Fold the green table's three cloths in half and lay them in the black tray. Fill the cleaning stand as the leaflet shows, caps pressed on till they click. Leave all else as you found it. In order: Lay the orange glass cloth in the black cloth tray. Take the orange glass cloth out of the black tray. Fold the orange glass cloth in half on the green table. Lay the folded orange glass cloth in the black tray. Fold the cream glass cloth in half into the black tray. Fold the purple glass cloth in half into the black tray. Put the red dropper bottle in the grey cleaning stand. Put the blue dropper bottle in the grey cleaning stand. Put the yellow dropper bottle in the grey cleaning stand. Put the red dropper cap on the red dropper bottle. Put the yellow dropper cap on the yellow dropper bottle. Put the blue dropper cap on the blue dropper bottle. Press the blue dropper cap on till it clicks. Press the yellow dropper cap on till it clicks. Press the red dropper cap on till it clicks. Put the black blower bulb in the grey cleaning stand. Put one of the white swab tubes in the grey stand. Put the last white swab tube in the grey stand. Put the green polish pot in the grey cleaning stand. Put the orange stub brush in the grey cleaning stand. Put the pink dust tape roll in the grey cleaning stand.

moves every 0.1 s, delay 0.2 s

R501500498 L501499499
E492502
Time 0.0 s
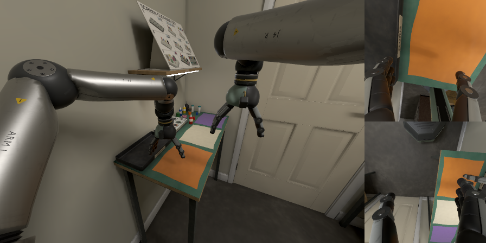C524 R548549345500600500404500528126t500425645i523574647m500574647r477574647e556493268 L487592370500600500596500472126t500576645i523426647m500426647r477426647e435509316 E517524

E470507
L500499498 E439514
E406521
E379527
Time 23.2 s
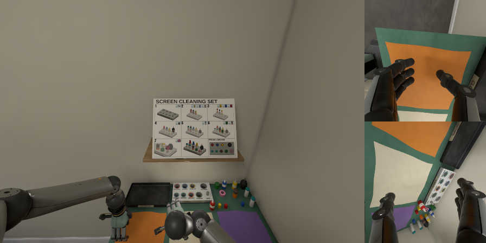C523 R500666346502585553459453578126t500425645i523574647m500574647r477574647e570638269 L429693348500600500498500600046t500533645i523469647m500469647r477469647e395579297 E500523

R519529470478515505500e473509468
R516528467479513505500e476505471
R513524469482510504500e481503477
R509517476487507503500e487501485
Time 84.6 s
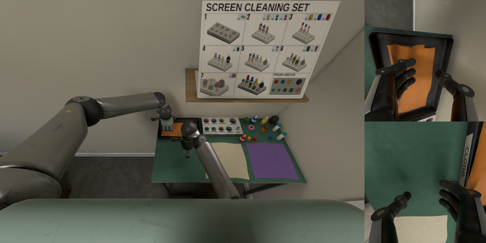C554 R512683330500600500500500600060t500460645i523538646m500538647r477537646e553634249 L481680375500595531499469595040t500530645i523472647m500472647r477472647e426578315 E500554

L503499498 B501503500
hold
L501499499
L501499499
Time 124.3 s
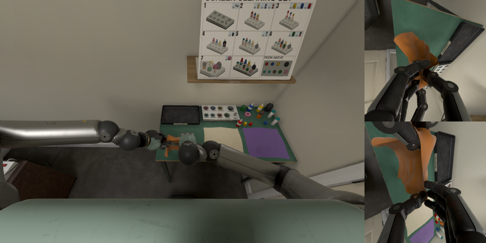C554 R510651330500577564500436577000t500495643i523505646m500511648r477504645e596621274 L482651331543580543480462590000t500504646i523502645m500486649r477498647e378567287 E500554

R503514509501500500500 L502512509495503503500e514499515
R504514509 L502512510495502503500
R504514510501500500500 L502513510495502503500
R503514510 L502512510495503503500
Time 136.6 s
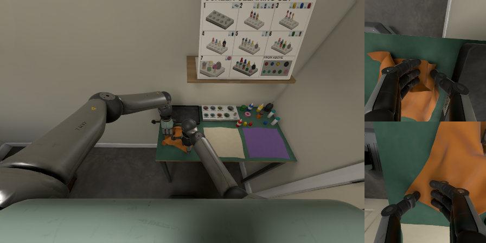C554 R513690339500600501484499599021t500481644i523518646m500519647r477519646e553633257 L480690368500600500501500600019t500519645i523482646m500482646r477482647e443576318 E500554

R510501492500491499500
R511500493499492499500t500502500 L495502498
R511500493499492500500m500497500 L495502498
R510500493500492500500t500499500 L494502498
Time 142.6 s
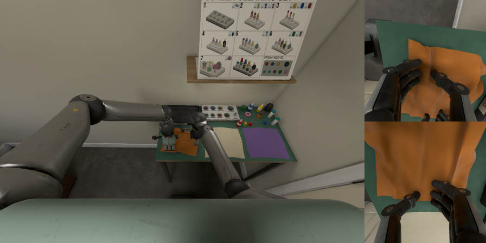C554 R526690350500600501498499600020t500480645i523522647m500518646r477518647e555631263 L485690340500600501498499600019t500520645i523484646m500483646r477483646e428577316 E500554

R501502494499495499500i500493499 L500501487499496500500i500496501m500498501
R501501495499496500500 L500501489500496500500r500498501
R500501495499497500500i500496499 L500501490500497500500m500498501
R500501496499498500500i500500499 L500501492i500496501
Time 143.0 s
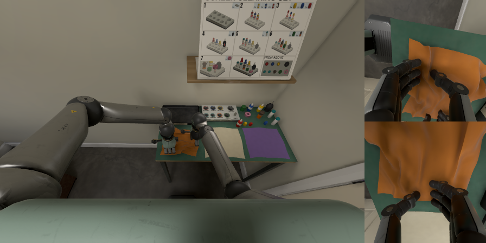C554 R526690348500600501491499600020t500480645i523517647m500518646r477519647e555631262 L485690335500600500491500600018t500519645i523483646m500483646r477483646e427578315 E500554

Ri500504500 L500501495499499500500t500501500m500497501r500497501
Rr500497500
Ri500504501 Lr500496501
Lm500496501
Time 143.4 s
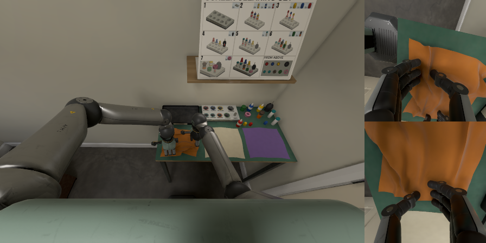C554 R526690348500600501488499599020t500481645i523514646m500518646r477520647e555632261 L485690333500600500488500599018t500519645i523482646m500483646r477483646e426579315 E500554

R500500497r500496499
R500493497500498500500 Lt500501500r500496501
R500485498500496500500
R500483498500495500500r500500501 Lm500496501r500496501
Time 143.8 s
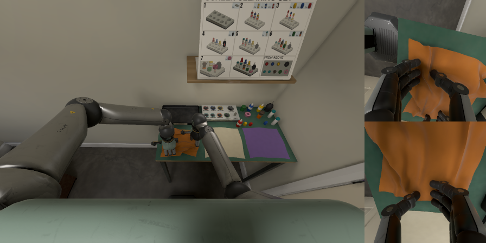C554 R526690347500600500488500599020t500480645i523518646m500518646r477518647e555632261 L485690333500600500488500599019t500519645i523482646m500483646r477483646e426579314 E500554

R499487494499493500500r500501500 Li500497502
R496493483500491500500r500502500 Lr500496501
R494498472500491500500
R494500466500490500500
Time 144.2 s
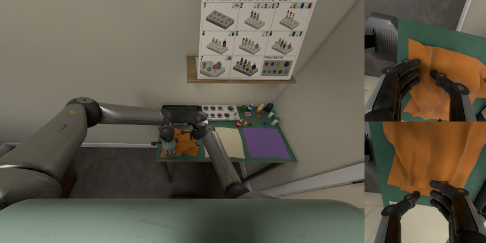C554 R525684345500600500479500598020t500480645i523518646m500518646r477517647e555632260 L485690333500600500488500599020t500520645i523482647m500482647r477482647e426579314 E500554

R493500467500491500500 Lm500498501
R495505476499493500500
R497511486499496500500 Li500496501m500499501r500499501
R498515493
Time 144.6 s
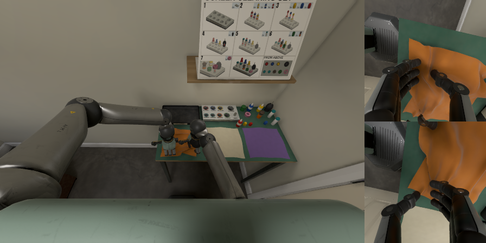C554 R522684332500600501465499594020t500480645i523518646m500518646r477518646e556635249 L485690333500600500488500599021t500520645i523483647m500481647r477480647e426579315 E500554

R499515497 Lr500499500
R500509498 Lr500499500
Lm500499500
hold
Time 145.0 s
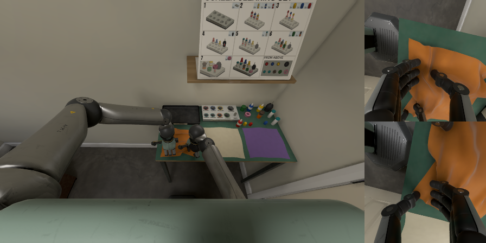C554 R522690330500600500463500593020t500480645i523518646m500518646r477518646e558635246 L485690333500600500488500599021t500520645i523482647m500481647r477481647e426579315 E500554

Lr500501500
R500501499500499500500 Lm500500501
R502501499500498500500
R504501498500497500500i500500501r500500501 Lr500501500
R506501497500495500500 Lm500499500
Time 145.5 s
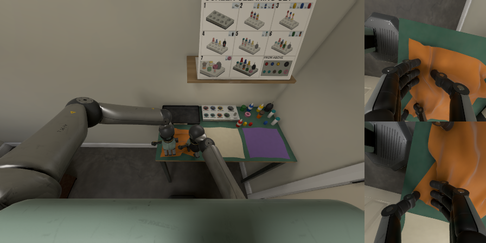C554 R522690330500600500462500593020t500480645i523518646m500518646r477518646e558635247 L485690333500600500488500599021t500520645i523482647m500481647r477481647e426579315 E500554

R508501497500494500500
R509501497500493500500 Lm500499500
R509502497499493500500i500498500
R509502497499493499500i500497499 Lm500500501
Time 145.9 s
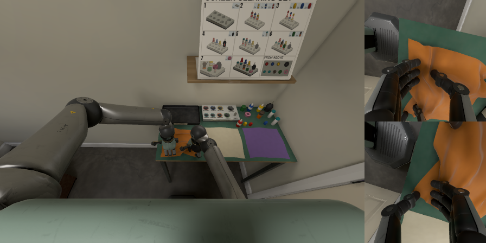C554 R524690329500600501455499589020t500480645i523520647m500518646r477518647e558635245 L486690333500600500488500599021t500520645i523482647m500482647r477482647e426579315 E500554

R509502497500494499500 Lm500500501
R508502497500495499500i500496499 Lm500501500
R507501498499497500500r500499499 Lm500500499
R505501498499499500500r500498499
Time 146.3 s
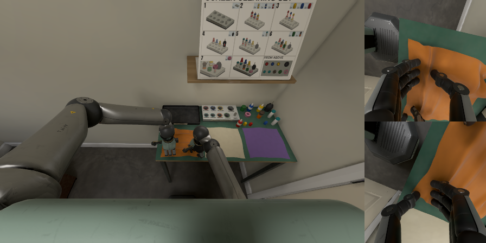C554 R527690329500600501446499584020t500480645i523519647m500518646r477519647e558635244 L486690333500600500488500599020t500520645i523482647m500482647r477482647e426579315 E500554

Ri500501500
hold
Rr500497499 Li500497501m500500501
R502500499 L499500499
R501494499499502500500r500496499 L499496499
R501487499500503500500r500497500 L499490499
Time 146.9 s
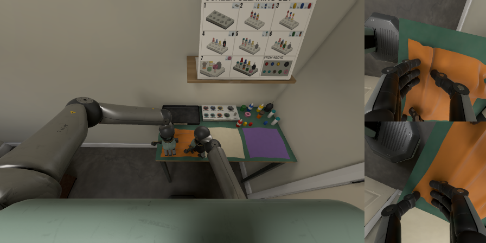C554 R528690328500600501444499583020t500480645i523518646m500518646r477520647e558635243 L486690333500600500488500599020t500520645i523482647m500482646r477482647e426579315 E500554

R499482500500505500500r500500501 L500484499501501500500i500500499
R499482501500507500500 L500482499500502500500i500502499
R498486503500511500500r500502500 L499486500500502500500
R497492506500514500500r500501500 L498491503500502500500i500502500
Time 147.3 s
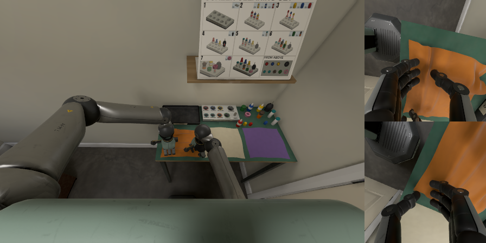C554 R528686328500600500448500585020t500480645i523518646m500518646r477516646e557635243 L485686333500600500489500599020t500520645i523479647m500482647r477482647e424577315 E500554

R497495510500515499500 L499494507500503500500
R497496514500515499500 L498495510500503500500
R495497518500515500500 L497496514500503500500
R494497522500515500500 L496496518500504500500e506492504
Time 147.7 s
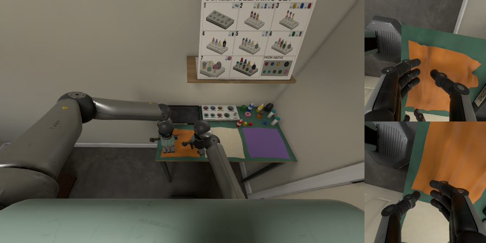C554 R527681331500600500466500594020t500480645i523518646m500518646r477518647e556635246 L484682335500600500492500600020t500520645i523482647m500482647r477482647e424574316 E500554

R493497525501514500500 L496497520500504500500
R493498526501514500500 L496497522500503500500
R494499521500511500500 L496498518500502500500
R496499516500508500500 L497499514501502500500
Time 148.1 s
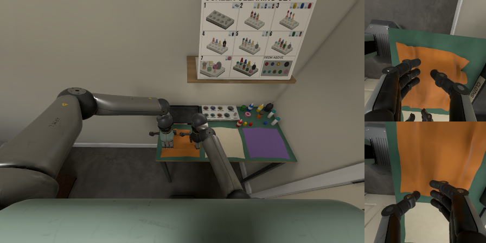C554 R524680341500600500488500599020t500480645i523518646m500518646r477518647e555633256 L483681343500600500498500600020t500520645i523482647m500482647r477482647e425571317 E500554

R498499507501504500500 L499499506
hold
hold
R501499499
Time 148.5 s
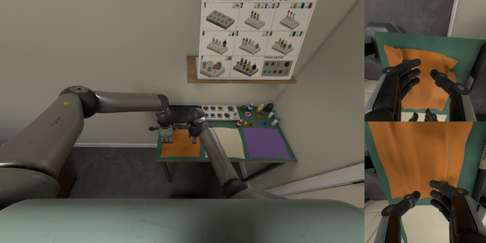C554 R522680348501600500500500600020t500480645i523518646m500518646r477518647e553631263 L482680349500600500501500600020t500520645i523482647m500482647r477482647e427570317 E500554

Rt500498500i500502500m500502500r500502500 L500500499t500502500i500498500m500498500r500498500
R500501500t500494500i500506500m500506500r500506500 L500502499t500505500i500494500m500495500r500495500
R500503499t500491500i500509500m500509500r500509500 L500503499t500508500i500491500m500491500r500491500
R500504499t500489500i500511500m500511500r500511500 L500504499499500500500t500511500i500489500m500489500r500489500
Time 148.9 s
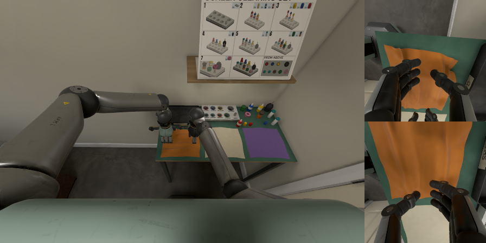C554 R522680348500600500500500600020t500480645i523518646m500518646r477518647e554631263 L482680349500600500500500600021t500520645i523482647m500482647r477482647e427570317 E500554

R501505499501500500500t500488500i500511500m500511500r500511500 L500504498t500512500i500489500m500488500r500488500
R501505499t500488500i500512500m500512500r500512500 L500505498499500500500t500513500i500488500m500488500r500488500
R501505498t500490500 L500505499
R500505499 L500505499
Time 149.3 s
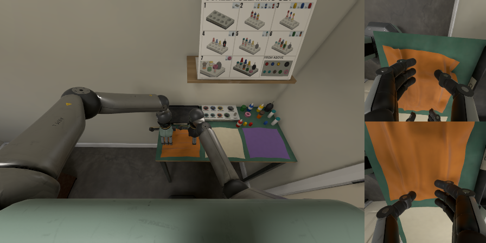C554 R522682348501600501500499600042t500470645i523529647m500529646r477529647e554631263 L482682348500600499500501600042t500530645i523471647m500471647r477471647e427571317 E500554

R500505499501500500500 L500505499499500501500
R500505499 L501506499
R501506499 L501505499
R501506499 L500505499
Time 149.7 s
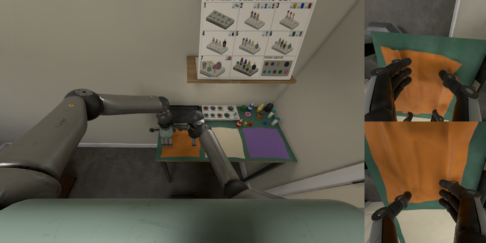C554 R522685348501600502500498600059t500461645i523537647m500537646r477537647e554631262 L481685349500600498500502600058t500539645i523463647m500463647r477463647e429573317 E500554

R500505499 L500505499
R500505499 L500505499
R500505499 L500505499
R500505498 L500505499
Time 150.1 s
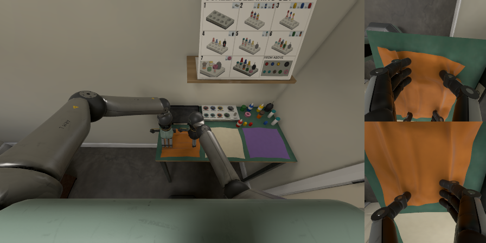C554 R522688348501600502500498600060t500460645i523537647m500538646r477537647e555631262 L481688348499600497500503600059t500539645i523463647m500463647r477463647e430575317 E500554

R500504499 L501504499
R501503499 L501502498
R501502499 L500502498
hold
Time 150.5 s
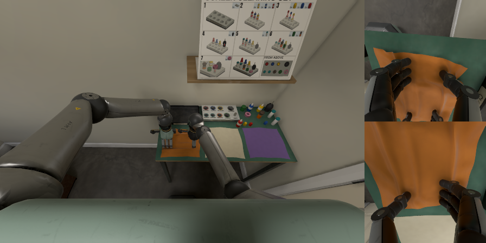C554 R522690348501600502500498600060t500460645i523537647m500538646r477537647e555631262 L481690349499600498500502600059t500539645i523463647m500463647r477463647e431576317 E500554

hold
Rt500504500i500497500m500497500r500496500 Lt500497500i500504500m500504500r500504500
Rt500507500i500493500m500493500r500493500 Lt500493500i500507500m500507500r500507500
Rt500511500i500490500m500490500r500490500 Lt500490501i500510500m500511500r500510500
Rt500505500i500488500m500489500r500488500 Lt500488501i500512500m500513500r500512500
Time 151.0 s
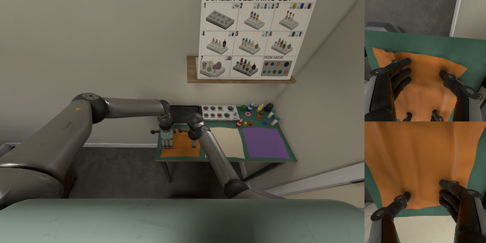C554 R522690349500600501500499600059t500460645i523537647m500537646r477537647e555631263 L481690349499600498500502600059t500539645i523463647m500463647r477463647e431576317 E500554

Rt500499500i500488500m500488500r500488500 Lt500501500i500512500m500513500r500512500
Ri500488500m500488500r500488500 Li500512500m500512500r500512500
Ri500487500m500489500r500493500 Li500506499m500506499r500506499
Ri500499500m500495500r500494500 Li500506500m500507500r500506500
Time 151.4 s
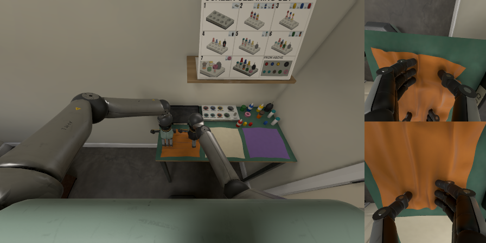C554 R522690349500600502500498600045t500463645i523528647m500526646r477525647e555631263 L481690350499600499500501600043t500536646i523475647m500475647r477475647e431576317 E500554

Rt500501500i500497499m500501500r500499500 Lt500494499i500503499m500504499r500503499
Rt500514498i500491497m500496498r500493498 Lt500482496i500508497m500509497r500508497
Rt500526494i500485496m500489496r500488496 Lt500469491i500513495m500515494r500514494
Rt500534489i500481494m500484494r500484493 Lt500467489i500515495m500515494r500515494
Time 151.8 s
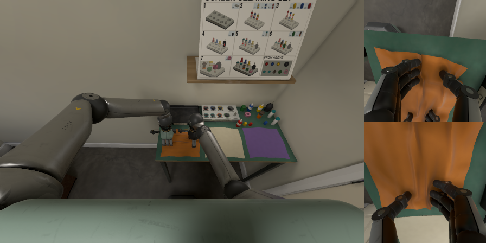C554 R522690349500600502500498600038t500462645i523525647m500517646r477518647e555631263 L481690349499600498500502600039t500539645i523482646m500482647r477482647e431576317 E500554

Rt500530489i500485495m500486495r500486494 Lt500475491i500513496m500513496r500514496
Rt500520492i500487496m500487497r500487496 Lt500485495i500511498m500511498r500511498
Rt500511497i500490498m500489498r500491499 Lt500490497i500508499m500511498r500508499
Rt500505500i500494500 Lt500493498i500505500r500505500
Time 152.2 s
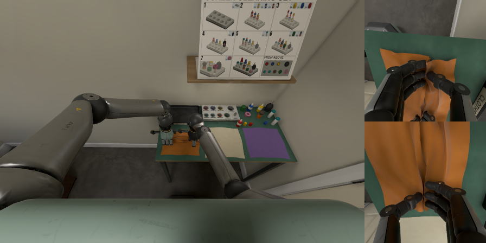C554 R522691348500600502500498600000t500489638i523507642m500505642r477503641e555631262 L481691348499600498500502600000t500511637i523497641m500494642r477497641e431576316 E500554

Rt500501502i500498502m500491498r500498502 L500500499t500496500i500502501m500511497r500502502
Rt500497504i500501503m500492499r500501503 Lt500501502i500498503m500508499r500498503
Rt500494504i500502503m500493499r500502503 Lt500504503i500497503m500507499r500497503
Rt500493504i500503502m500494499r500502503 Lt500505503i500497503m500506499r500497503
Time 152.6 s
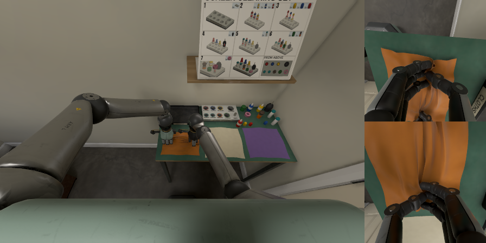C554 R522690348500600502500498600000t500494637i523499641m500504645r477495641e555631262 L482691349499600498500502600000t500510639i523504641m500494645r477504641e431576317 E500554

Rt500494504i500502502m500495499 Lt500505503m500505499
R500502499t500494504i500502502m500496499r500502502 Lt500505503i500498502r500498502
Rt500494503m500497499 Lm500504500
Lt500503501
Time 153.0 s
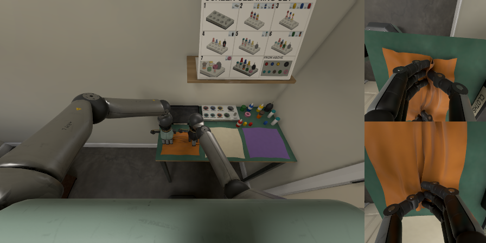C554 R522690349500600502500498600000t500489641i523501644m500503647r477498645e555631263 L481690349499600497501503600001t500514642i523500645m500496646r477501645e431576317 E500554

hold
Rm500498500
Rt500497501r500501501 Lt500502501
Li500499501m500503500r500499501
Ri500501501
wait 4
R500502498t500497501i500504501m500502501r500505501 Lt500503500i500496501m500499500r500496501
Rt500488502i500518502m500517502r500519503 L500502500t500511501i500481503m500484502r500481503
R500501498t500479501i500533501m500533501r500535502 L500502500501500499500t500521501i500471502m500471501r500464502
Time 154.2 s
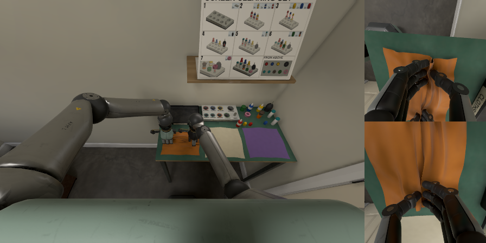C554 R522690349500600502500498600001t500483644i523503646m500501647r477499646e555631263 L481690349499600497501503600005t500519645i523500646m500496647r477500646e431576317 E500554

Rt500477500i500536500m500537500r500537500 Lt500523501i500468501m500466500r500462500
Rt500478499i500531498m500533498r500533498 L500502497501500500500t500521499i500471499m500469498r500466498
Rt500483499i500523498m500526497r500527497 Lt500517499i500470497m500473497r500474497
Rt500486499i500512499m500512499r500516498 Lt500514498i500475496m500480496r500483496
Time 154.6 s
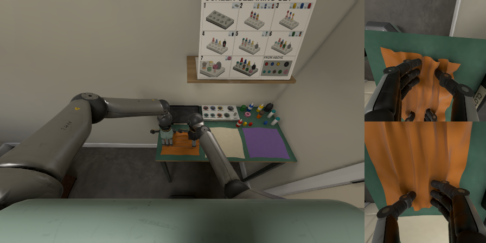C554 R522690348501600502500498600038t500468645i523526647m500524647r477523648e555631263 L482690349500600498500502600039t500533646i523479648m500476648r477475648e431576317 E500554

Rt500489499i500504500m500501500r500502500 Li500480497m500493499r500497499
Rm500495501r500495501 Li500498500m500502501r500504501
Rt500503500i500499501m500497501r500496501 Lt500495500i500507502m500506502
Rt500514501i500495501m500496501r500496501 Lt500483499i500514502m500510501r500508501
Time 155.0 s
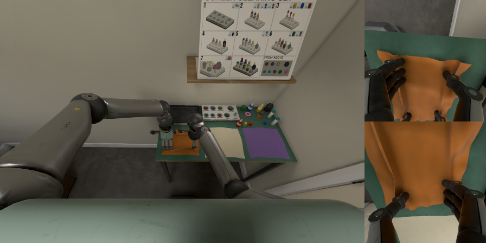C554 R522690348500600502500498600073t500455644i523543646m500546646r477547645e555631262 L482690348500600499501501600079t500547644i523449644m500450644r477451645e430576316 E500554

Rt500522499i500491500m500493500r500494500 Lt500472497i500517501m500514500r500512500
Rt500521498i500491500m500492500r500493500 Lt500473496i500516500m500516500r500514500
Rt500515498i500493499r500494499 Lt500482497i500514499m500512499r500512499
Rt500508499i500494500m500494500r500494500 Lt500493500i500512500m500509500r500509500
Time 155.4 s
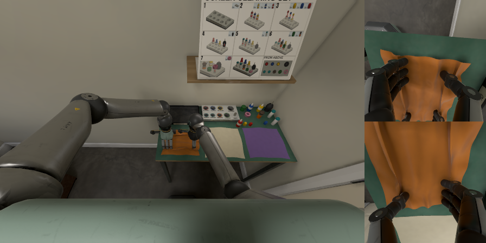C554 R522690348501600502500498600064t500459645i523539646m500541647r477541646e555631262 L481690349500600499500501600059t500536643i523458646m500459646r477459646e430576317 E500554

Ri500495500m500494500r500495500 Lt500499502i500510500m500506500
Rt500500501 Lt500502502
Lt500502502r500502500
Rt500499501i500499500r500499500 Lt500502501
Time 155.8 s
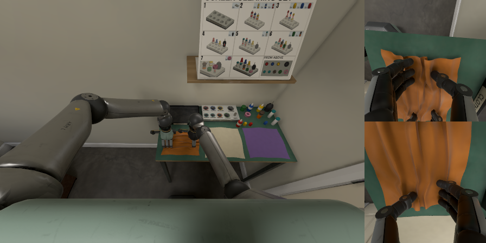C554 R522690349500600502500498600044t500474643i523531646m500536647r477534646e555631262 L481690348500600498500502600031t500520642i523468646m500471646r477471646e430576317 E500554

Rt500499501 Lt500502501
Rt500498501 Lt500502501
Lt500503501i500504500
Lm500500501
Lr500500501
hold
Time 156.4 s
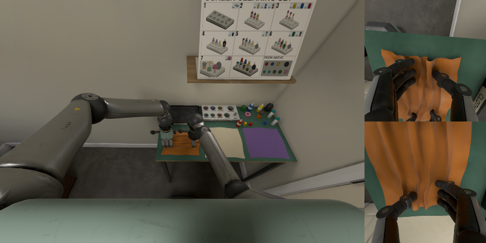C554 R522690349500600502500498600043t500473644i523529646m500534647r477532646e555631262 L482690348500600498500502600032t500523644i523470646m500473646r477473646e430576317 E500554

Lt500502501
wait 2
R500496499t500501500i500498500m500497500r500498500 L500497500t500499500i500504500m500501500r500501500
R500492499t500510497i500494499m500492498r500493499 L500493500t500491498i500508499m500506499r500506499
R500489500t500522493i500488498m500487498r500487498 L500490499t500482493i500511497m500510497r500510497
R500489501t500529488i500483496m500483496r500483497 L500489499t500478492i500513497m500513497r500513497
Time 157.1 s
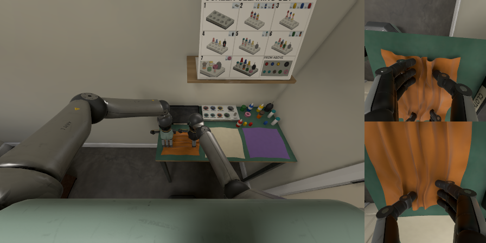C554 R522690348501600502500498600042t500472644i523529646m500532647r477532646e555631262 L481690349500600499500501600034t500525645i523473646m500473647r477473647e430576317 E500554

R500492504t500495502i500502501m500502501r500502501 L501491501t500506502i500499501m500499501r500499501
R500494508t500487506i500504502m500504502r500504502 L501495505m500496502r500497502
R500497513i500506503m500503502r500503502 L500497510m500495502r500495502
R500498514 L500498512
